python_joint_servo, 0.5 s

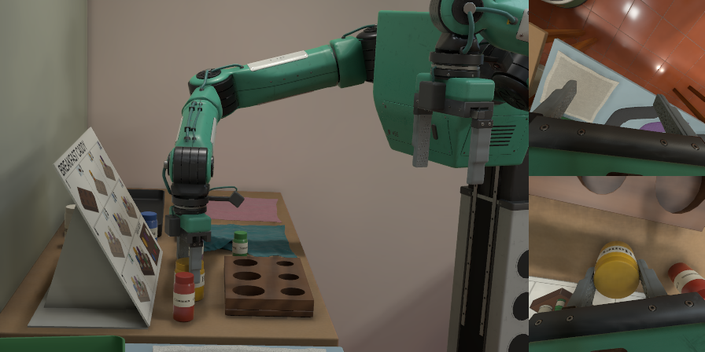R joints 75 18 -98 81 78 -75 66, 609 -37 53, -1 0 -100, 0 100 0, 56. L joints 130 87 -116 111 97 -102 25, 448 515 356, 0 0 -100, 0 100 0, 110. Torso joints 706. Base. Camera 1140 1409 547, -42 -89 -19, -91 42 4
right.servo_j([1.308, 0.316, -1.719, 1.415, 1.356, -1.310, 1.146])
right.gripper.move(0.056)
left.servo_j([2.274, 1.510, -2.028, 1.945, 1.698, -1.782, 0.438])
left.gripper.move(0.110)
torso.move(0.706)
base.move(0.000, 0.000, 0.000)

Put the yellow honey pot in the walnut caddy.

right.servo_j([1.384, 0.326, -1.687, 1.519, 1.403, -1.388, 1.220])
right.gripper.move(0.051)
left.servo_j([2.274, 1.512, -2.028, 1.946, 1.696, -1.782, 0.438])
